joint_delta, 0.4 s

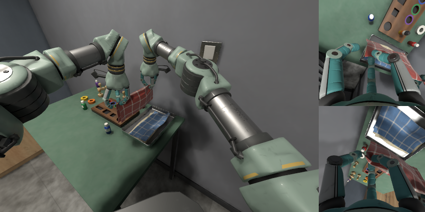R joints 105 9 -93 30 -122 106 43, 728 -183 230, 27 -1 -96, -54 83 -17, 20, tips 0 -36 147, 8 2 146, -9 4 146. L joints 109 -3 -96 51 -122 119 16, 613 -10 230, 15 12 -98, 99 6 16, 23, tips 0 8 146, 35 -20 147, -8 -6 146. Torso joints 261. Base. Head -19 35. Camera 111 -32 533, 78 -26 -57, -32 -95 0

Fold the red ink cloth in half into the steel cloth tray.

R502498499506498502506485t500499500i495500498m505498497 L501509503514500499506485t500496498i501500500m504504498 B521435527
